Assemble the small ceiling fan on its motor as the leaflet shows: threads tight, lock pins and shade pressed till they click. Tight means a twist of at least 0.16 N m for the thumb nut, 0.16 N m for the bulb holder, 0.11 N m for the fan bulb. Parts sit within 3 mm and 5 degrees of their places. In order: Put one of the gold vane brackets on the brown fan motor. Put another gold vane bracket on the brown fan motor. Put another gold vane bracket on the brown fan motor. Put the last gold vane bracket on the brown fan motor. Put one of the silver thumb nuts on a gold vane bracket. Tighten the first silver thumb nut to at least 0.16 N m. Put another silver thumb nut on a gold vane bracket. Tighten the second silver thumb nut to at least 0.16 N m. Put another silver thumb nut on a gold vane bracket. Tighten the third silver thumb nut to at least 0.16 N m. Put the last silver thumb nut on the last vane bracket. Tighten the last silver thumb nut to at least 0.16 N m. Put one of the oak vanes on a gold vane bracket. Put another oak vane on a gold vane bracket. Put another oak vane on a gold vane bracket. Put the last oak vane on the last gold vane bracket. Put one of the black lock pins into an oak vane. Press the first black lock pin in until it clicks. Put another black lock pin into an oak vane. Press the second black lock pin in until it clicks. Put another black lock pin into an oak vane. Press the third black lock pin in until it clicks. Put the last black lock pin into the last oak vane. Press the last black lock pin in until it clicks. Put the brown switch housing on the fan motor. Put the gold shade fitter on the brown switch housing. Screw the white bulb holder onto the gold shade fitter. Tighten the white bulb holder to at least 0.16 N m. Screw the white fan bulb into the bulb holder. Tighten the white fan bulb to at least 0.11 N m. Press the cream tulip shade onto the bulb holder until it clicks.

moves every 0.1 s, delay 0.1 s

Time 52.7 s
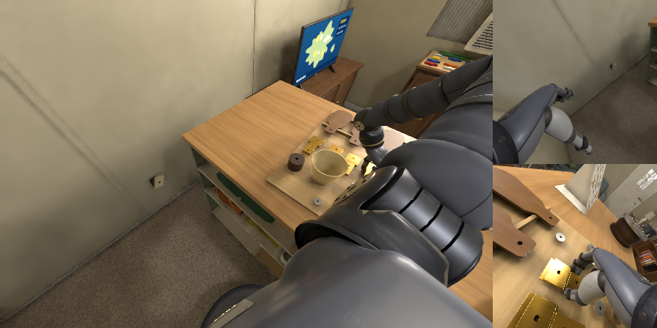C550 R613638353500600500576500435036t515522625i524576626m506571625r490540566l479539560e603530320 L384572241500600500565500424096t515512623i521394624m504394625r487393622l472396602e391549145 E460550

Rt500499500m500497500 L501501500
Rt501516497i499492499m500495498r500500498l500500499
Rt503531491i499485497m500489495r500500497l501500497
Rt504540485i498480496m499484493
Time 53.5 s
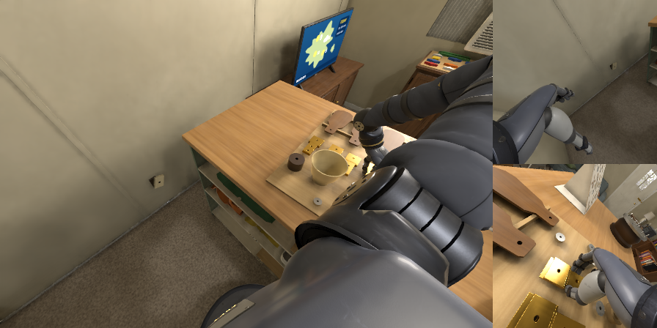C550 R613638353500600500576500435028t516526624i522569625m507569625r490540562l479540556e603530320 L384572241500600500565500424096t515512623i521394624m504394625r487393622l472396602e391549145 E460550

R500499500
R500486500r500501497l500500498
R500469500
R500454500l500501498
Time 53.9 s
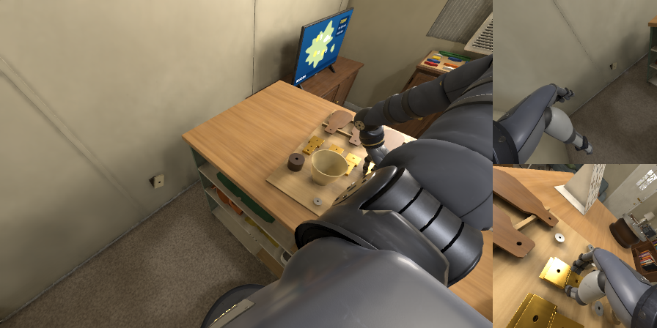C550 R613636353500600500576500435028t516526624i522569625m507569625r490540559l479540553e603528319 L384571241500600500565500424096t515512623i521394624m504394625r487393622l472396602e391549145 E460550

R500446499
R500451499r500501499
R500463500
R500481500t502535485l500501499
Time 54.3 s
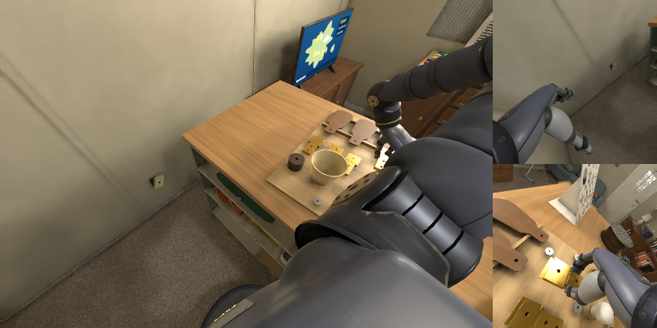C550 R613615353500600500576500435028t516526624i522569625m507569625r490541557l478541552e602514312 L384572241500600500565500424096t515512623i521394624m504394625r487393622l472396602e392549145 E460550

Rr499501499
hold
hold
hold
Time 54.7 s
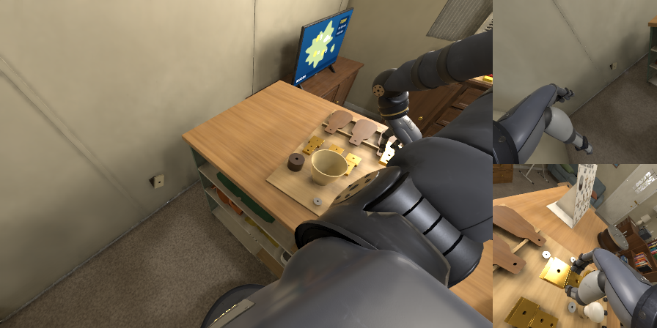C550 R613610353500600500576500435028t516526624i522569625m507569625r490542556l478542551e601511309 L384572241500600500565500424096t515512623i521394624m504394625r487393622l472396602e391549145 E460550

Re508508494
Re515515490
Re516517489
Re515518490
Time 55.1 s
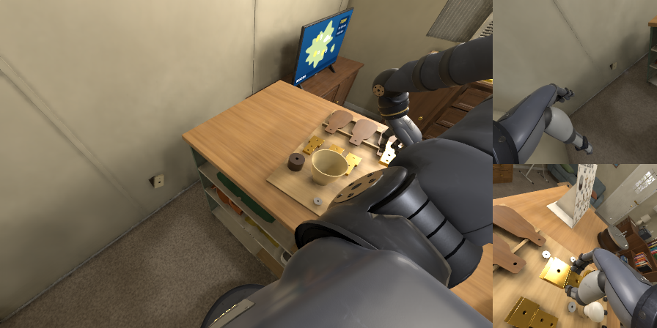C550 R613609353500600500576500435028t516526624i522569625m507569625r490542556l478542551e605514307 L384571241500600500565500424096t515512623i521394624m504394625r487393622l472396602e392549145 E460550

Re514518490
Re512518492
Re511518492
Re511519492
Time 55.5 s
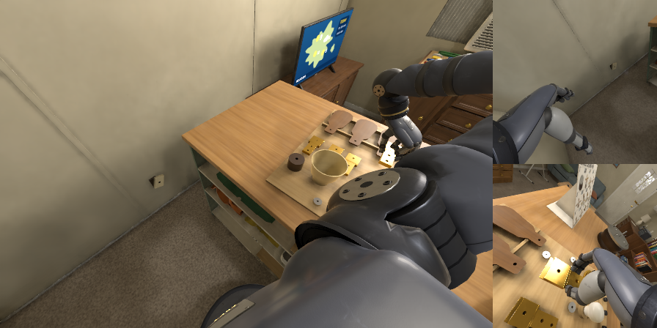C550 R613610353500600500576500435028t516526624i522569625m507569625r490542556l478542551e611522303 L384571241500600500565500424096t515512623i521394624m504394625r487393622l472396602e391549145 E460550

R500501501e510520493
R500501501e508519494
Re507517494
hold
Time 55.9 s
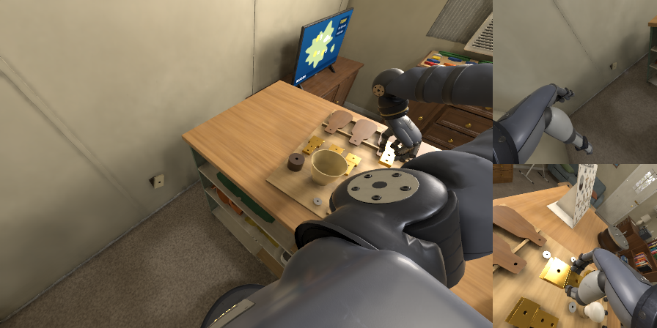C550 R613610353500600500576500435028t516526624i522569625m507569625r490542556l478542551e615531300 L384571241500600500565500424096t515512623i521394624m504394625r487393622l472396602e391549145 E460550

hold
hold
hold
R500499500 L500499500
R500493500e501494499 L500493500e500492500
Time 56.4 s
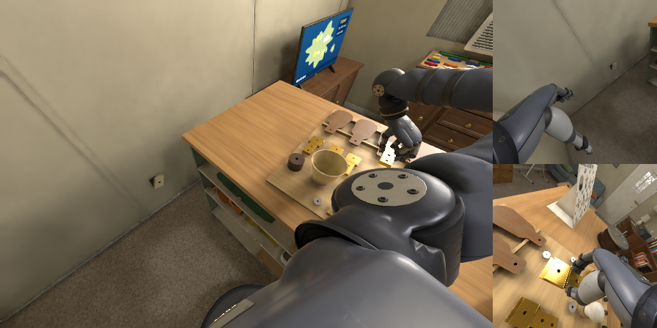C550 R613610353500600500576500435028t516526624i522569625m507569625r490542556l478542551e616533300 L384571241500600500565500424096t515512623i521394624m504394625r487393622l472396602e391549145 E460550

R500484500e501485499 L500485500e501482499
R500478500e500478499 L500479499e500477500
R500475499e500477498 L500476499e498480502
R500476499e500478498 L499477500e498482503
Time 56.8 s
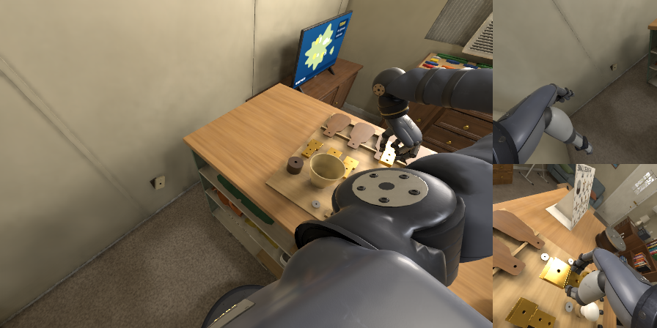C550 R613609353500600500576500435028t516526624i522569625m507569625r490542556l478542551e616534299 L384571241500600500565500424096t515512623i521394624m504394625r487393622l472396602e391548145 E460550

R500480500t502534486i500487497m498478491r500501500e500480499 L499480500e499481501
R500483500e500481500 L500484500e500481500
R500488500e500483501 L500489500e502481498
Re500490501 Le502488497
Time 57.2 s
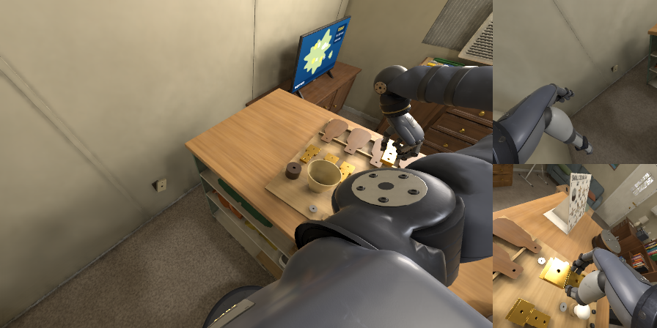C550 R614608353500600500576500435028t516526624i523569625m506570625r490543556l478542551e616533299 L384570241500600500565500424096t515512623i521394624m504394625r487393622l472396602e391549146 E460550

L500500499
hold
hold
hold
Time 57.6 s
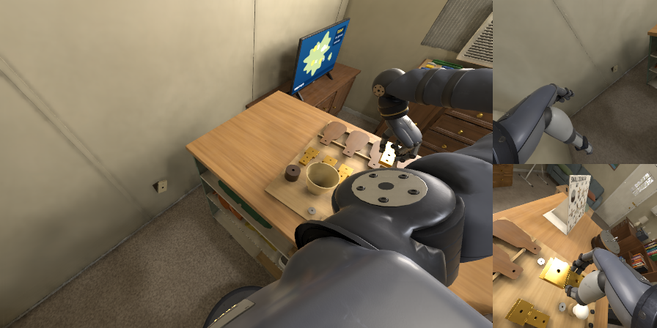C550 R613610353500600500576500435028t516526624i523569625m506570625r490543556l478542551e616534299 L384571240500600500565500424096t515512623i521394624m504394625r487393622l472396602e392548145 E460550

B500500499
B500500495
B500500487
B500500478
L500501501 B500500471
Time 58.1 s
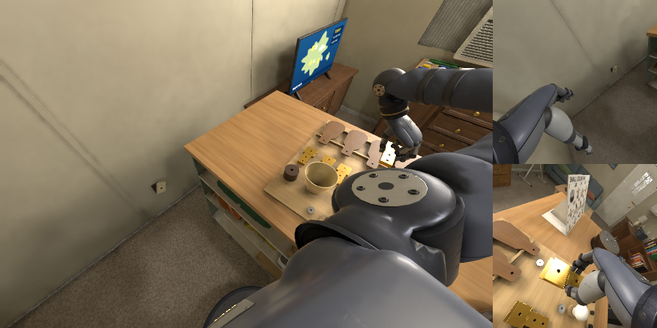C550 R613609353500600500576500435028t516526624i523569625m506570625r490543556l478542551e616534299 L384571241500600500565500424096t515512623i521394624m504394625r487393622l472396602e392548145 E460550

B500500464
R501501499 B500500456
L501501500 B500500449
L501501500 B500500443
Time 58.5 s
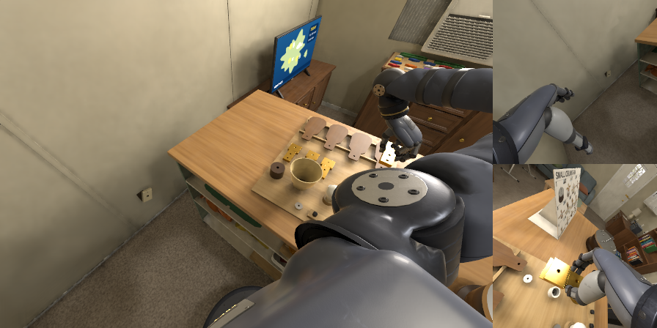C550 R614610353500600500576500435028t516526624i523569625m506570625r490543556l478542551e616533299 L384571241500600500565500424096t515512623i521394624m504394625r487393622l472396602e391548145 E460550

B500500438
R501500500501501500500 B500500433
Rt501534486i500487496m499478490 B500500428
R500500499500500500500 L500501500 B500500424
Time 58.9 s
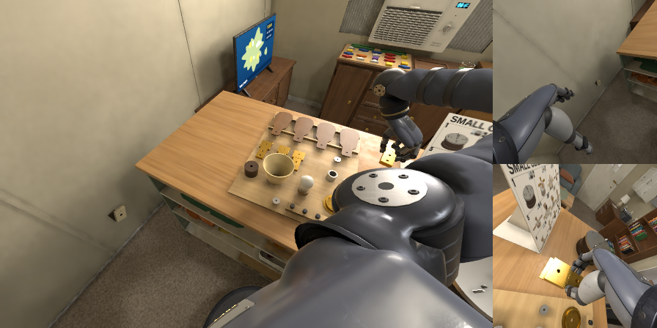C550 R614610353500600500575500434028t516526624i523569625m506570625r490543556l478542551e616533299 L384571241500600500565500424096t515512623i521394624m504394625r487393622l472396602e391549145 E460550

B500500421
B500500419
R501501500 L500501500 B500500417
B500500417
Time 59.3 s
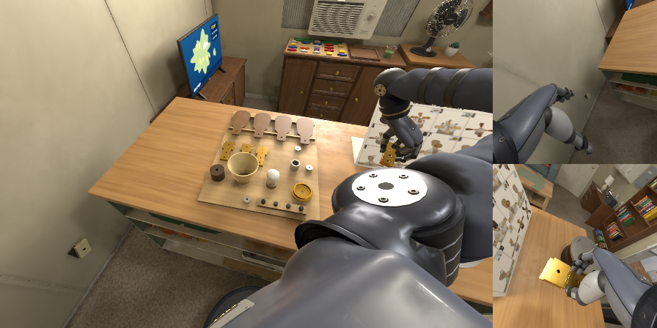C550 R614609353500600500575500434028t515526624i523569625m505570625r490543556l478542551e616533299 L384571241500600500565500424096t515512623i521394624m504394625r487393622l472396602e391549146 E460550

B500500417
B500500417
B500500419
B500500422
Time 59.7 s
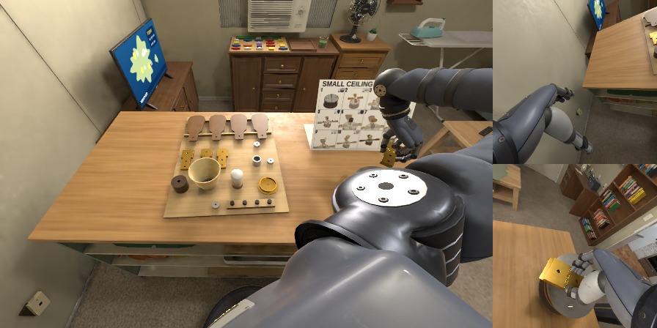C550 R614610353500600500575500434028t515526624i523569625m505570625r490543556l478542551e616533299 L384571241500600500565500424096t515512623i521394624m504394625r487393622l472396602e391549146 E460550

B500500425
B500500428
B500500433
R499500500 B500500439
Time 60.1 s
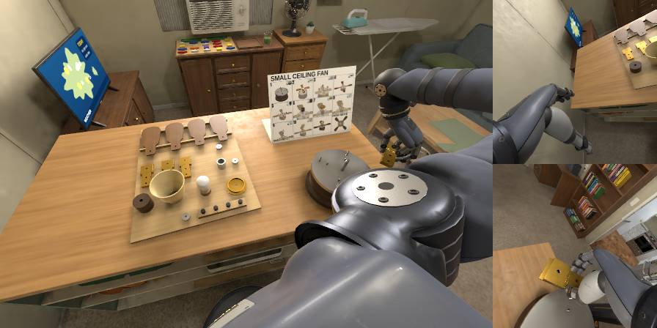C550 R614610353500600500575500434028t515526624i523569625m505570625r490543556l478542551e616533299 L384571241500600500565500424096t515512623i521394624m504394625r487393622l472396602e391549146 E460550

B500500445
B500500451
L499501499 B500500458
B500500465
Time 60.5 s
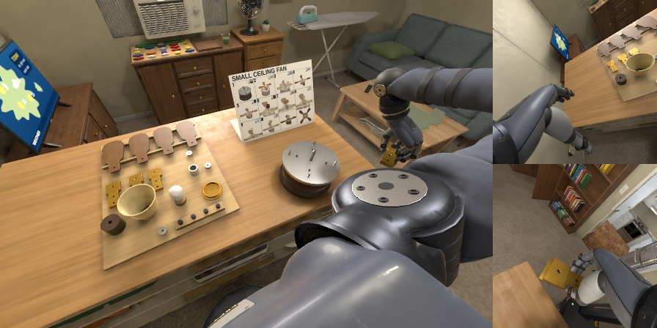C550 R614610353500600500575500434028t515526624i523569625m505570625r490543556l478542551e616533299 L384571241500600500565500424096t515512623i521394624m504394625r487393622l472396602e391549146 E460550

R499501500 B500500473
L500501499 B500500481
R499500500 B500500489
R499500501 L499501498
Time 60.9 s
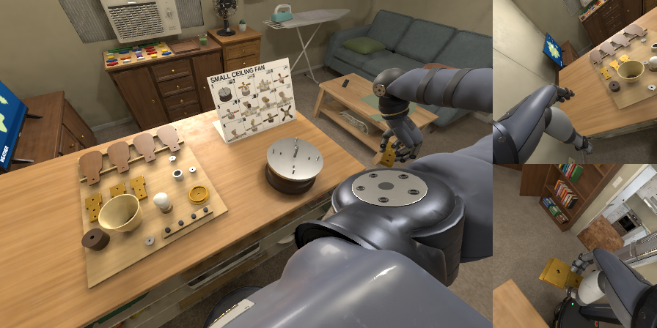C550 R614610353500600500575500434028t515526624i523569625m505570625r490543556l478542551e616533299 L384571241500600500565500424096t515512623i521394624m504394625r487393622l472396602e391549146 E460550

R499500500
hold
hold
R493496499500490500500
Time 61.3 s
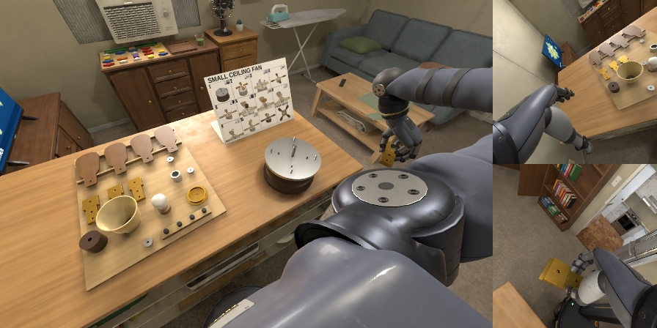C550 R613609353500600500575500434028t515526624i523569625m505570625r490543556l478542551e616533299 L384571241500600500565500424096t515512623i521394624m504394625r487393622l472396602e392548145 E460550

R485492499500478500500
R479493498500469500500
R476496499500465500500
R478499509500463500500t500534486
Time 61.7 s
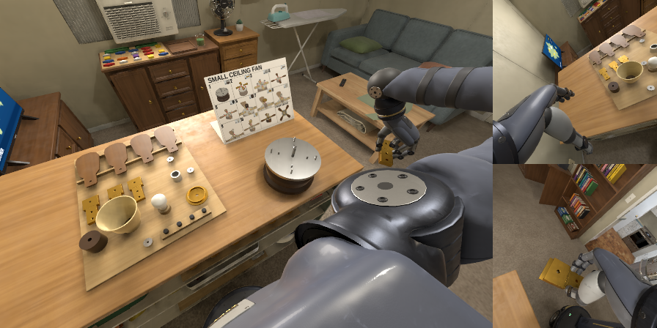C550 R608607353500600500591500458028t515526624i523569625m505570625r490543556l478542551e616531296 L384571240500600500565500424096t515512623i521394624m504394625r487393622l472396602e392548145 E460550

R483500521500463500500
R487502530500462500500e500501500
R488502534500462500500e501503500
R489502533500463501500
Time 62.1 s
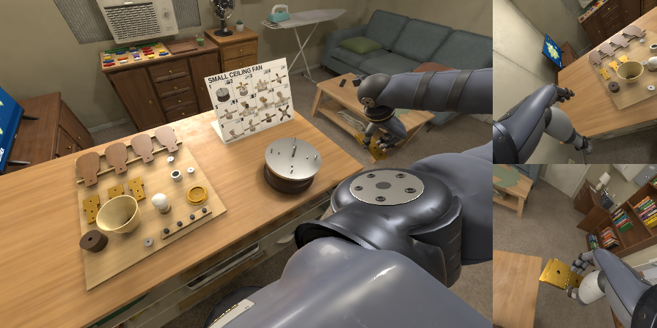C550 R600607360500600500599500513028t513526624i523568624m505570625r490543556l478542551e616529295 L384571241500600500565500424096t515512623i521394624m504394625r487393622l472396602e392548145 E460550

R488502530501463501500 L500501500
R487502525501462500500t503534487
R487502521501462500500
R487503516501462501500
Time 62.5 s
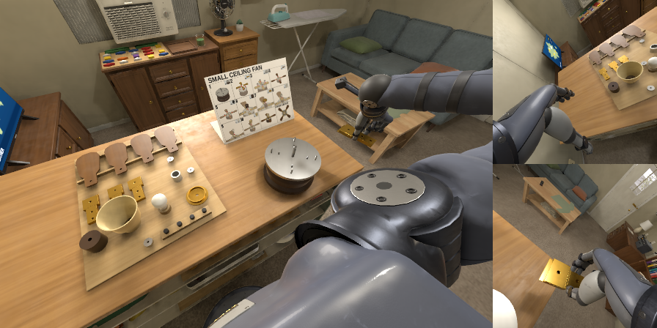C550 R594608373500600499576500565028t513526624i524568624m505570625r490543556l478542551e616529294 L384571241500600500565500424096t515512623i521394624m504394625r487393622l472396602e391548145 E460550

R486503511500462501500
R482503502500463500500
R478503493501463501500
R474504486501462501500e499490487
